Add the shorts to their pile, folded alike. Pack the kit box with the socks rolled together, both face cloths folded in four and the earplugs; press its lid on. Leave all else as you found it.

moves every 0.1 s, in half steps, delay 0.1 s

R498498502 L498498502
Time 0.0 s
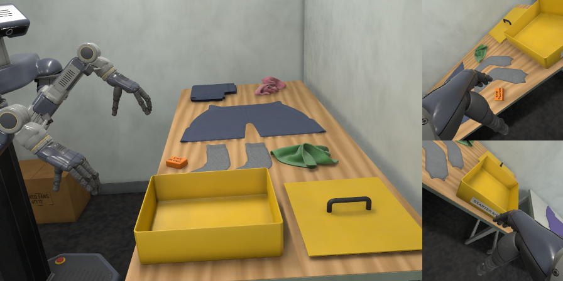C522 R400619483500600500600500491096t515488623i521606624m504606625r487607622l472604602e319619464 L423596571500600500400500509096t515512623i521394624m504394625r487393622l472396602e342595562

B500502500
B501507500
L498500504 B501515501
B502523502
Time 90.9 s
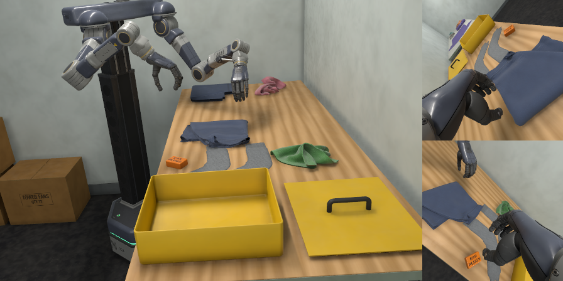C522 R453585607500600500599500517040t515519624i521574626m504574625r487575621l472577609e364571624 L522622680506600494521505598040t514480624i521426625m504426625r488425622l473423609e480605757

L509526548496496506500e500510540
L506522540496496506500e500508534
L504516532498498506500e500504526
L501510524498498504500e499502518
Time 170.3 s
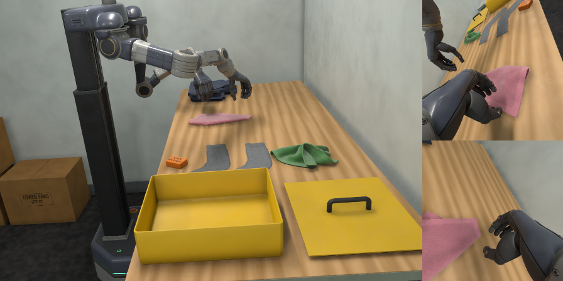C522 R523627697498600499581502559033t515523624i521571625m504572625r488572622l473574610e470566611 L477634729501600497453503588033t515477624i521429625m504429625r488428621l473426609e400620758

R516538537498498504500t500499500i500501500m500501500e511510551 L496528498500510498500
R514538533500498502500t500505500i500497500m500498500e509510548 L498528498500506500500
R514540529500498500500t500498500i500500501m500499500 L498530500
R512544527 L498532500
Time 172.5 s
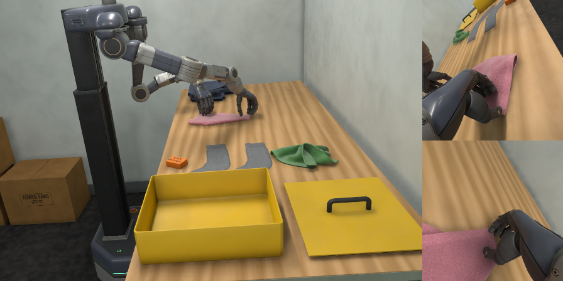C522 R530652713496600497580505560033t515523624i521571625m504571625r488571621l473574610e471577634 L476652729501600496460504592033t515477624i521429625m504429625r488429621l473427609e398622738

R498508500 L496510500e498498500
hold
R498500498
R498500498t500500501 Li500501500
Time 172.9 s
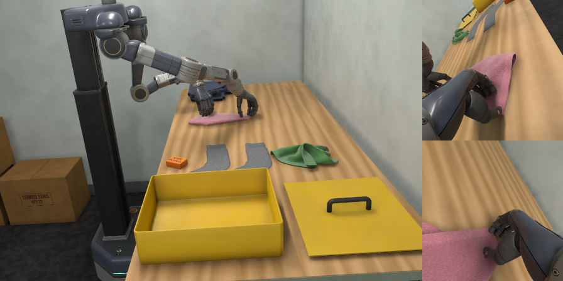C522 R530653713496600497579505560033t515523624i521571625m504571625r488571621l473574610e470577635 L476654729501600496460504592033t514477624i521429625m504429625r488429621l473427609e397622737

Lt501501500
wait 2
R498502500 L498504500
R498502498t500505499i500498500r500494500l500494500 L498504498t501497500i500502500m500501500r500506500l500506500
R496502496t501511498i500495499m500498500 Lt501489498i500506499m500503499
R494502496t501518495i500492498m500496499 L500504496t502481496i500509498m500505499
R494502496t502519495i500490498m500495499r500498500l500497500 Lt502481495i500510498m500506499r500503500l500502500
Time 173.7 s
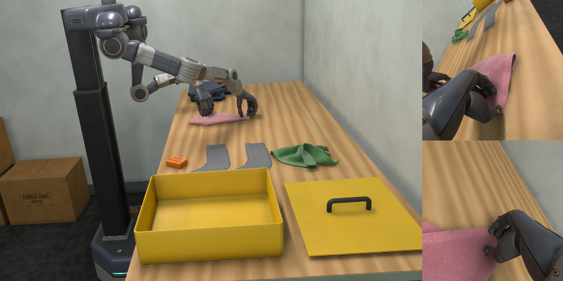C522 R530654712496600497580505560024t516529624i521568625m504570625r488566622l473569610e470578635 L476654728501600497460504592024t515471623i521432625m504431625r488434621l472432609e397622737

Rm500496499r500498500 L500502496498500498500i500508498m500505499r500503500l500503500
R496500496t501507498i500495499m500496500r500498500l500497500 L500500496t501493498i500507499m500504500r500504500l500504500
R494498496t500504499i500496499m500496500r500497500l500496500 L500500496t500496499i500505499m500504500r500504500l500504500
R494498496t500503499i500496499r500497500 L500500496t500497499i500504499r500503500l500503500
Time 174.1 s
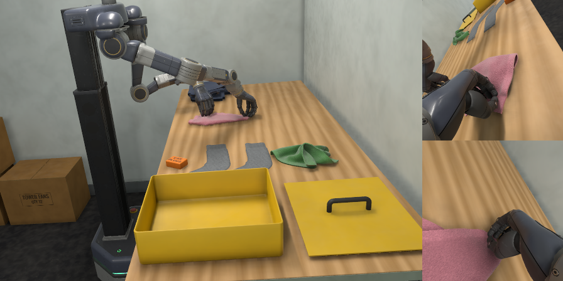C522 R529654712496600497579505561001t517546619i521559623m504564624r488564621l473566610e470578634 L477654727502600496460505592000t517455619i521442623m504438624r488438621l472436609e397622736

R494500496498500502500t498485505i500505502m500501501 L498500496498500500500t500496499i500504499m500503499r500503500l500503500
Rt498491504i500504502r500498500l500498500 L498500496i500504499m500503499r500503500l500503500
R496498498498500502500t498490504i500503502m500499501l500499500 L500500496498500498500m500502500
R494498498i500500501m500497501e504492502 L500500494t500496499i499505499m500502500r500502500l500502500
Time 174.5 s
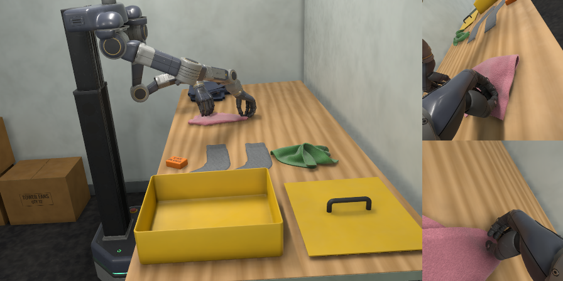C522 R528654711495600496579507560010t515537623i521560624m504563624r488561622l473562610e470578634 L477654727502600495460506592000t516453619i521443623m504442623r488442621l472440609e397622736

R494500498498500502500t500500501i500498501r500498500l500498500 L500500494498500498500t499511505i500498502m500500502r500499500l500499500
R496500496t500499500i500499500r500497500 Lt499512505i500495502m500496502r500501500l500501500
R496502496498500502500t501508498i500497499r500496500l500496500 L498500496498500500500t500502502i500499501m500499501r500502500l500502500
R496502496t502515495i500493498m500497499 L498500498498500500500t501491497i500504499m500502500l500503500
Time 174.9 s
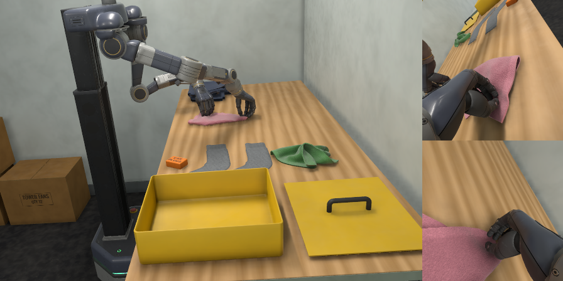C522 R528654711494600495579508560010t515535624i521559625m504560625r488558622l472560610e471577634 L477654726503600493460508592003t516459623i521442624m504441624r488443621l472441609e397622736

R496500498500500502500t502519493i499491497m500496498r500498500 Lt502485494i500508497m500505498
R496500498500500502500 Lr500502500l500502500
R498500498m500498499r500499500l500499500 L498500498
hold
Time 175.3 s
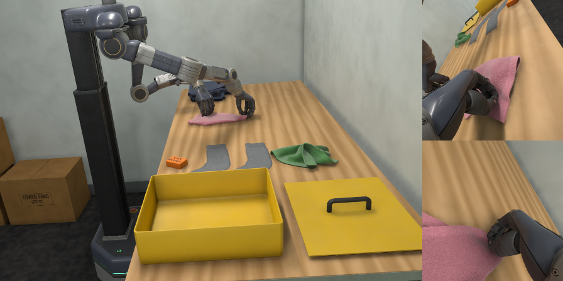C522 R527654711492600494579510560000t515547620i520556624m504556623r488556622l472558610e471577634 L478654726503600492460508591000t516452620i521444624m504445623r488446621l472444609e397622736

Rt500493504i501499501m500499502r500495500l500494500
Rt500494504
Rt500496503i500498501m500498502r500495500l500494499 Lm500501500
Rt500502501i500497500m500496500r500495500l500496499
Rt500503500i500496500m500495500 Lt499506504i500501501m500501502r500504500l501506500
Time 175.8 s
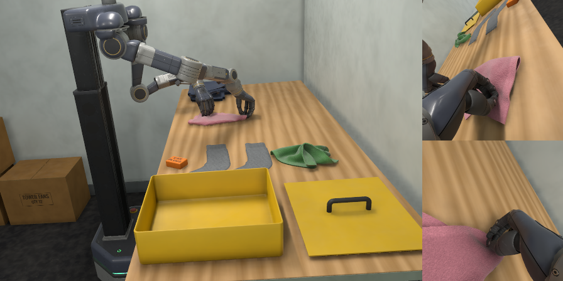C522 R527654711492600494579510560000t515542624i521555625m504555625r488551622l472551609e471577634 L478654726503600492461508592000t516452620i521444624m504445623r488446621l472444609e397622736

Rt500504500i500495500m500495500
Rt500505500i500495500m500495501 Lt500504503m500502501r500505500l501506500
Ri500495499m500498500 Lt500500502i500503501m500504501r500504500
Rt501510497i499494498m500497499 Lt500499501i500504500
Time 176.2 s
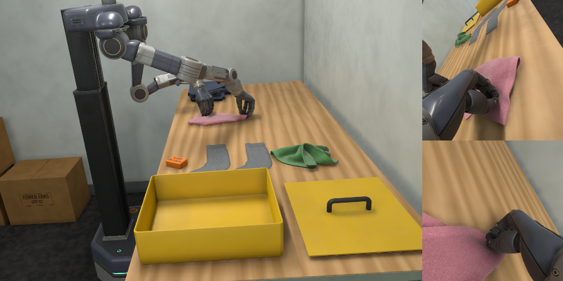C522 R527654711492600494579510560000t515542625i521552626m504550626r488547622l472549609e471577634 L478654725503600492461508591000t515455623i521444625m504447625r488450621l473450610e397622736

Rt502520493i499488496m501494497 Lt500498501i500505500m500505500
Rt503525490i498485494m501492496 L498504502500500500500t500497500i499507499m500505500
L498504502i499507498
Lt501492497i499506498m501503498
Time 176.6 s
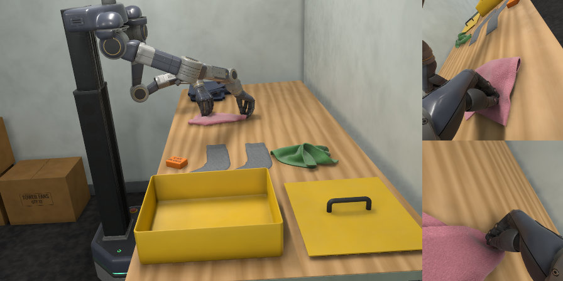C522 R527654711492600494579510560000t514545625i521551626m505547625r488547622l472549609e471577634 L478654725504600492461509592000t515456625i522446627m503450626r488453621l473451610e397622736

Lt502483494i499509496m501504497
Lt503476490i499512495m501506496
Lt504476491
hold
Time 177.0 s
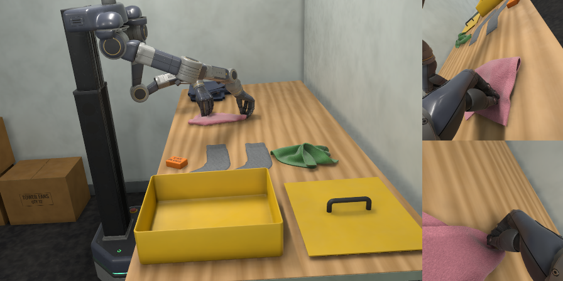C522 R527654711492600494579510560000t514544625i518552626m504547625r488547622l472549609e471577634 L478654725504600492461509592000t513455625i522450626m504452625r488453621l473451610e397622736

hold
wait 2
Lt504478491
hold
hold
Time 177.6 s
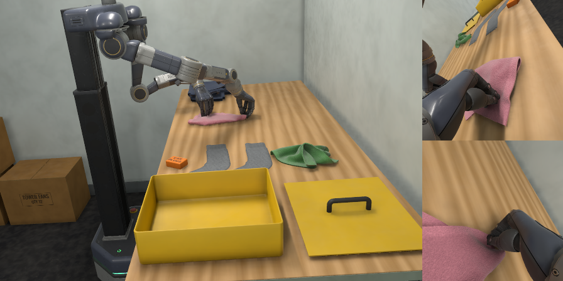C522 R527654711492600494579510560000t514544625i518552626m504547625r488547622l472549609e471577634 L478654725504600492461509591000t514454625i523450625m504452625r488453621l473451610e397622736

R500488496502500498500 L498490498502500502500
R500476492504500494500 L498478494506500502500
R500468492504500494500 L498468492508500502500
R498464492506500494500 L495464490506500504500
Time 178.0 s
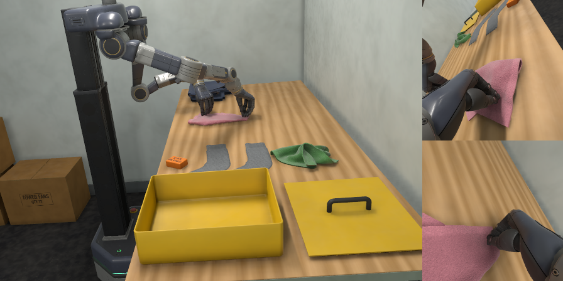C522 R528651710495600496579507560000t514544625i518552626m504547625r488547622l472549609e471576631 L478651725503600495460506592000t514454625i523450625m504452625r488453621l473451610e397622739

R499460490506500492500 L495464490506500504500
R499460490506500492500 L497462490506500504500
R500462492504498496500t501499499i503498499m500503500r500504500l501504500e503482480 L497460488504500502500t501503500i498500500m500498500r500496500l500496500
R500460494 L497460488e521492551
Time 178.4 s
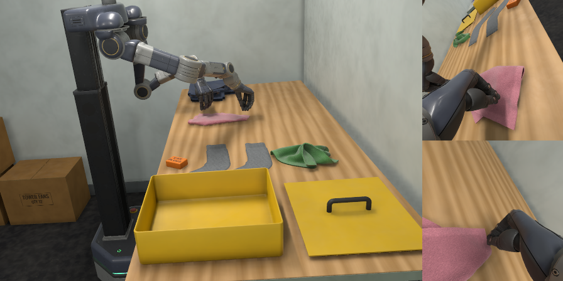C522 R528643708500600500580500561000t514544625i518552626m504547625r488547622l472549609e471574625 L477643723500600500461500592000t514454625i523450625m504452625r488453621l473451610e400621751

R500458494500496500500 L497460490e523492545
R500460494500496500500t501505498i500498499 L497460490t501500499i500501500
R500460494500496500500t501505499 L497460490
R498462494500496500500 L497462490t501498499
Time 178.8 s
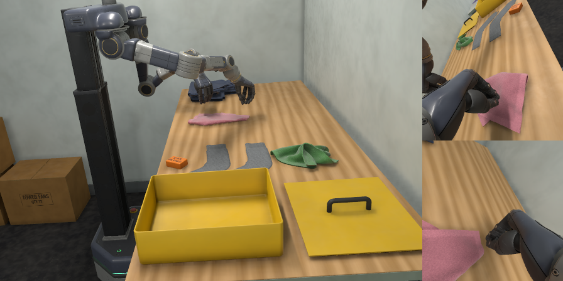C522 R529634707500600500578500563000t514540625i521549625m504550625r488551622l473553609e472570622 L477634721500600500461500592000t514458625i521449626m504450625r488449621l473447610e404620761

R500462494500496500500i500501500 L497464490t501497499i500502499
R500464496500496500500t501504498i501501500 L497466490t501496499m500501500
R498466498500496500500e504480496 L500468492
R498470498i501502500 L498472494
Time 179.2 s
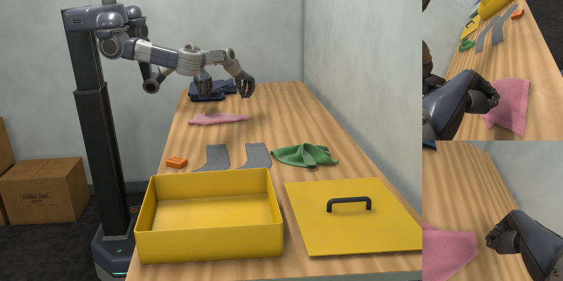C522 R529626706500600500576500565000t514540625i521549625m504550625r488551622l473553609e472566619 L477626719500600500460500592000t514457624i522449626m504450625r488449621l473447610e410617766

R498482496500498500500t501504499 L498484496
R498494498t501505499i500501500
hold
Rt501504499i500502500
hold
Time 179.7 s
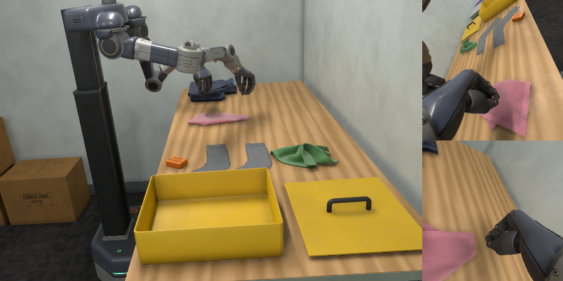C522 R529623706500600500575500566000t514540625i521549625m504550625r488551622l473553609e473564619 L477623718500600500460500592000t514457624i522449626m504450625r488449621l473447610e413616769

Rt501503499
R498498500500502500500 Lt501497499
R496498504500508500500t501502499i500503501m500501500r500501500l499501500 L498498506502494500500t501499499i500500499m500499500r500499500l500499500
R494500508500516500500t501500499i501506501m500502500r500502500l500502500 L499500512500488500500t500502500i500498500m500498500r500497500l500497500
R493500510500520500500t501495499i501509500m500507500r500506500l500506500 L499502516500484498500t500507500i501493500m500493500r500493500l499493500
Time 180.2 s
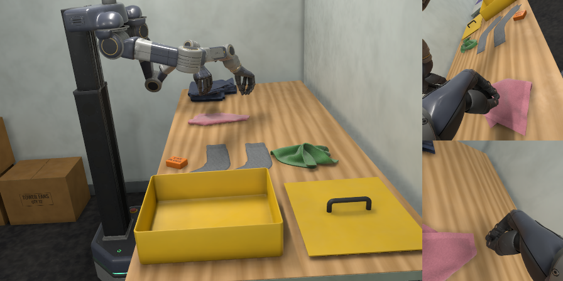C522 R529623706500600500578500563000t514540625i521550625m504551625r488551622l472553609e473564619 L478623719500600500458500591000t514457624i522448625m504450625r488449621l473447610e413616768

R493500512500522500500t501497500i501508501m500504500r500503500l500503500 L499502518500482498500t500505500i500496500m500496500r500496500l500496500
R495502512500522498500t500494500i500508499m500506500r500506500l500506500 L499502518500482500500t501507500i499494500m500493500r500494500l500494500
R495506510500524498500 L501506516500480500500t501504500i499497500m500496500r500497500
R495506510500526500500t500496500i499504499m500505500r500506500l500505500e506498526 L501508516500480500500t501505500i499495500m500495500r500495500l500495500
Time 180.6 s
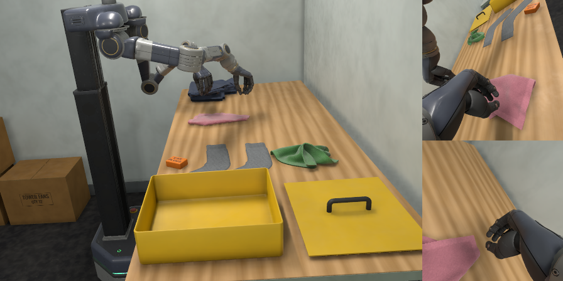C522 R528624709501600500587499549008t514535624i522559626m504557625r488557622l473559609e474564623 L478624723500600500446500584007t514464624i522442625m504443625r488442621l473440610e408618764

R493506510500526500500t501497500m500504500r500504500l500504500e506496528 L499508516500480500500m500496500
R495508510500526498500t501497500i499502500m500504500r500504500l500504500 L499510516500480500500t500504500i500496500m500496500r500496500l500496500
R493510510500526500500t501497500i500503500m500504500r500504500l500504500 L499512516500478498500m500496500r500496500l500497500
R495512510500528500500t500497500i500503500l500503500 L499516514500478498500t500503500i500497500m500496500r500496500l500496500
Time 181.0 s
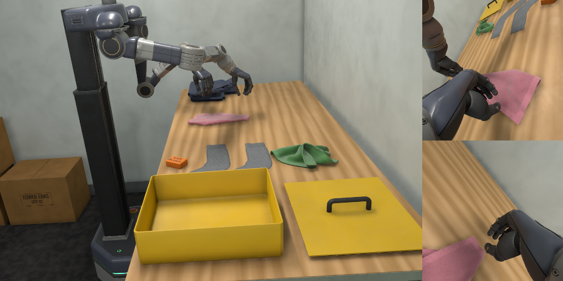C522 R527626712501600500595499530016t515531624i521562625m504562625r488563622l473565609e475564628 L478626727500600499433501574017t515469624i521437625m504438625r487437621l472435610e403620757

R494514508500528498500t500496500i500504500m500504500r500504500l500504500 L499516512502478500500t500503500i500497500m500497500r500497500l500496500
R494516508500528500500 L501518510502478500500t500504500i500496500m500497500r500497500l500496500
R494518508500528500500t500496500i500503500m500504500r500503500l500503500 L501518510500478498500t500504500m500497500r500497500
R496518506500528498500i500503500r500503500l500503500e498504538 L499520510500478498500t500504500i500497500m500496500r500496500l500497500e487492407
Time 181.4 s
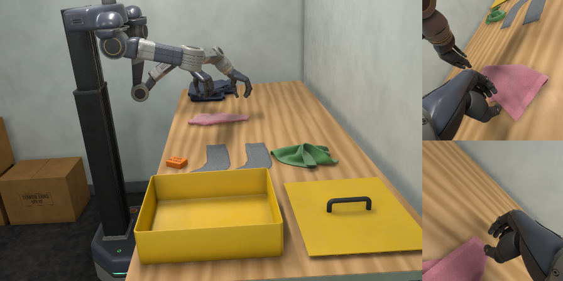C522 R526629714501600500600499509024t515527624i521566625m504567625r488567622l473569609e474566636 L479630730501600499421501562024t515473624i521433625m504433625r487433621l472430610e397622741

R496518504500528498500t500496500i500504500m500504500r500504500l500504500 L498520508500478500500t500503500i500497500l500497500e489486414
R496518504500528500500 L498522506500478500500t500504500i500496500m500497500r500496500l500496500e488482429
R496522504500528500500t500496500i500504500m500503500r500503500l500504500 L498522504500478500500m500497500e484480439
R496522502500526500500m500502500r500502500 L498524502500478500500t500504500i500497500m500497500r500497500l500497500e485480447
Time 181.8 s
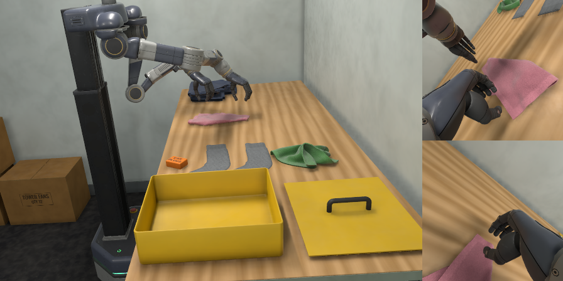C522 R526634715501600500599499487032t515523624i521571625m504571625r488571622l472573609e474568644 L479635732502600499412502547033t515477624i521429625m504429625r487428621l472426610e395619721

R496522502500526500500t500497500i500503500m500503500r500503500l500503500 L498524502502480500500i500497500m500497500r500497500l500497500
R498522500500524498500 L498524500502484500500r500498500
R498524500500520498500 L498526500500490498500
R498532500500512500500 L498532500
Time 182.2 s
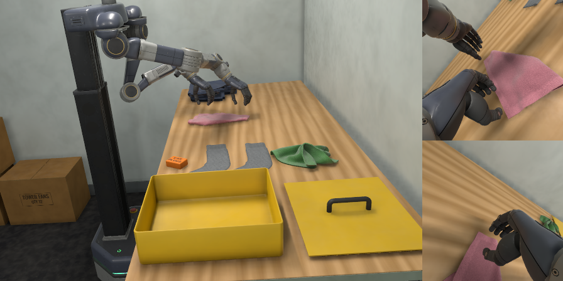C522 R526639715502600500595498469039t515520624i521574625m504574625r487574622l472576609e472570651 L479641732502600499406502535039t514480624i521426625m504426625r487425621l472423610e391614711

R498538500 L498536500
R498544498 L498536498
R498544498 L498536498e499494488
R498528498 L498522498
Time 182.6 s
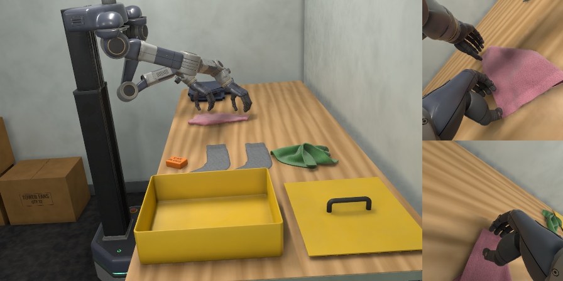C522 R525648716501600499594499466039t515520624i521574625m504574625r487575622l472577609e469574655 L479649732502600499406502535039t514480624i521426625m504426625r487425621l472423610e389612708

R498508500 L498506498
L498500500
hold
R498500498
R498504498 L498504500
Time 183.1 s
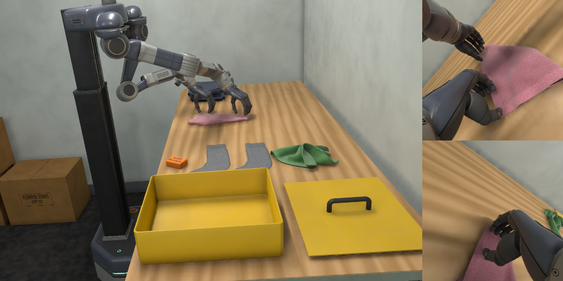C522 R525651716501600499594499466039t515520624i521574625m504574625r487575622l472577609e468576656 L479651732502600499406502535039t514480624i521426625m504426625r487425621l472423610e389612706

R498508498 L498508498
R498510500 L498510498
R498510500 L498510500
R498510500 L498510500
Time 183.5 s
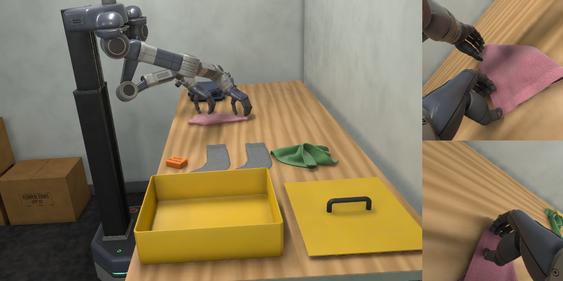C522 R525652716501600499594499466039t515520624i521574625m504574625r487575622l472577609e468577657 L479653732502600499406502534039t514480624i521426625m504426625r487425621l472423610e389612706

R498510498 L500510498
R498506498 L498508498
L498506500
Rt501499501 Lt501501501
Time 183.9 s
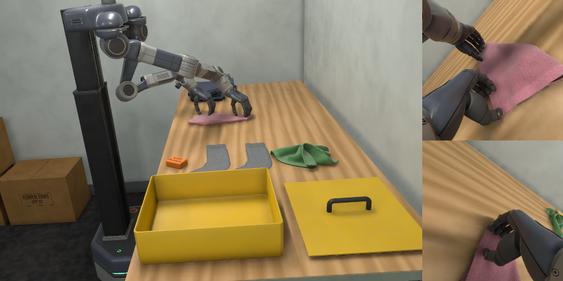C522 R525654716501600500594499466039t515520624i521574625m504574625r487575622l472577609e467578658 L479654732503600500406503534039t514480624i521426625m504426625r487425621l472423610e389612706

hold
Rt501501501i500499501m500499501r500499500l500499500 Lr500502500l500502500
R496506498t501507499i500497500m500499500r500494500l500495500 L500506498t501493499i500504500m500502500r500506500l500506500
R496508500t501515497i500493499m500496499l500494500 L502508498t502485497i500508499m500504499
R496508500t502521495i500489498m500494499r500495500l500495500 Lt502479495i499511498m500505499
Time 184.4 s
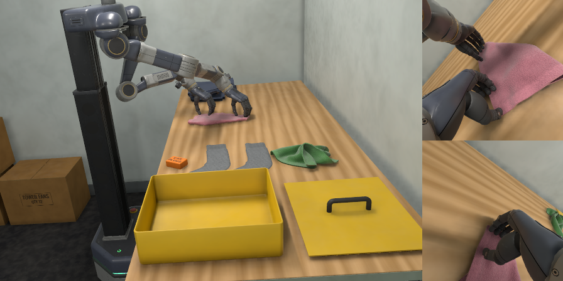C522 R525654716501600500594499466037t515521624i521573626m504574625r488573622l472575609e467578657 L479654732502600500406502534039t514480624i521426625m504426625r487428621l472426610e389612706

R496506500m500494499r500497500l500497500 L502506498t502482496i499510498m500505499r500503500l500503500
R494504498t501512497i500493499m500495500r500497500l500497500 Li500510498m500505499r500503500l500503500
R492504500t500503500m500496500r500496500l500496500 L500504500t500495499i500507499m500505500r500504500l500504500
R492504500t499498502i500498500r500496500l500495500 Lt500498500r500504500l500504500
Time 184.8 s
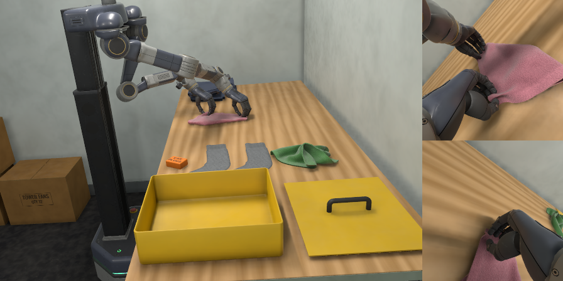C522 R525654716502600500594498466009t517541620i521563624m504567624r488567622l472569609e467578657 L480654732503600499406503534012t517460620i521434624m504432624r487433621l472431610e389612707

R492504500t499495502r500496500l500496500 L500504498i500506499m500503500r500504500l500504500
R492504500t499495502i500501501m500499501r500496500l500496500 Lt500499500r500503500
R492504500500500500500t499495502 L500504498t500497500r500502500l500502499
R492504500t500495502r500499500l501500500 L500504498t500495499i500506499m500502500r500502500l500502500
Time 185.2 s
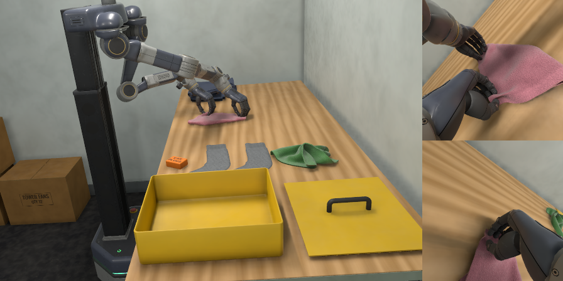C522 R524654716502600500594498466010t516538622i521562624m504564624r488562622l472564609e467578657 L481654732503600499406503534010t516461621i521436624m504436624r487437621l472435610e389612707

R492504500t499493502i500501501r500503500l500503500 L502504498t500493498i500507499m500502500
R492504500t500499500i500499500r500499500l500499500 L502504498500500500500t501490497i499508498m500503500
R492506500t500506499i500496499m500499500 Li499508498r500501500l501502500
R492506500498500500500t501512496i500493498m500497499 L502504498t501489496i499508498m500503500r500502500
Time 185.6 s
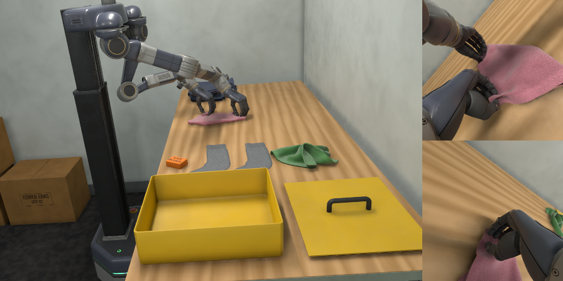C522 R523654716502600499594498466014t515535623i521563625m504564625r488562622l472564609e467578657 L481654731503600499406503534009t516462622i521438624m504438623r487439621l472437610e389613708

Rt502515495i499492498m500496499 L502504498500500500500t501489496i500509498
R494504500500500500500m500496499r500499500l500499500e502496502 L502504498l500501500
R492504500i500494498 L502504498500500500500t501491497i500508497m501503499r500501500l500502500
R492504500500500500500t501509497i500493498m500497500r500498500l500498500 Li499508497r500502500
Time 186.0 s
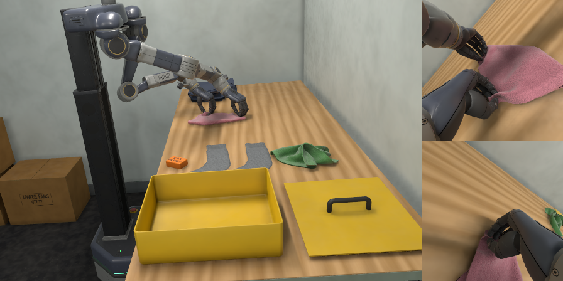C522 R523654717503600499594497466002t516543621i521560624m504561624r488560622l472562609e467578658 L482654731503600499406504534003t515458621i521440625m504440624r487441621l473439610e390613708

R492504500i500492498 L502504498500500498500m500502500
hold
R492504502500500500500t501509496i499491497m500497499r500498500l500498500 L502504498t502491497m500502500
L500504498498500500500i500508498l500501500
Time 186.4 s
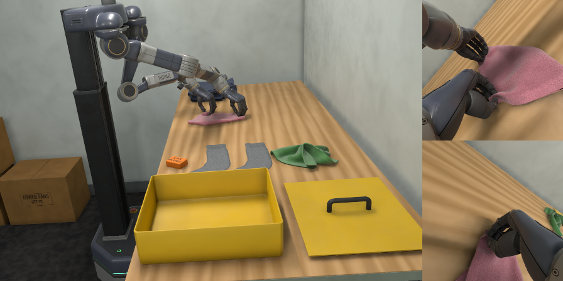C522 R522654717503600499594496466000t516545621i521560625m504559624r488558622l472560609e467578658 L482654731505600499406505534002t515458621i520440624m504441623r487443621l473441610e390613708

Ri500490497 L500504500i500509498
Lt502490497m500502500r500501500
Li500509497l500501500
Lt502489496i500509497m500503499r500502500
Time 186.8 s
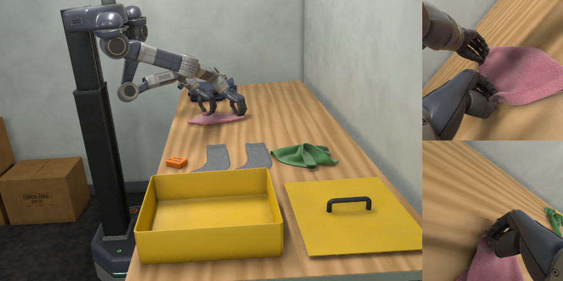C522 R522654717504600499594496465000t516545621i521559625m504559624r488556622l472558609e467578658 L483654731505600498406505534001t515458621i521440625m504442624r487444621l473442610e390613708

Rt501510497r500499500 Li499510497m500503499l500501500
Rm500497500
Rt501510496l500499500 Ll500501500
Rt501511495i499490496m500496499r500499500l500498500 Lm500503499
Ri499489497 Li500511496
Rr500499500 Lt502488495r500501500
hold
Rr500499500
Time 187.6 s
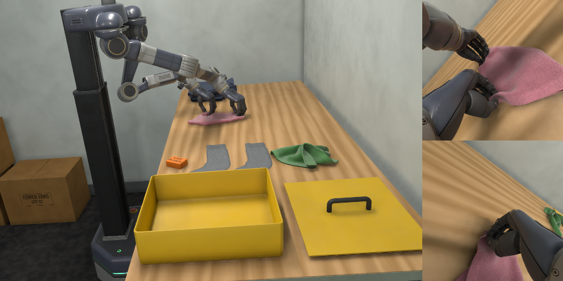C522 R522654717504600499594496465000t516545621i521559625m504558624r488555622l472556609e467578658 L483654731505600498406505534001t515458622i521441625m504443624r487445621l472443610e390613708

Rm500497499
Ri499493497
Rr500499500l500499500 L498504498
R498490498 L498492498502500502500e504498498
R498476496500498504500 L496476498502500504500e506500502
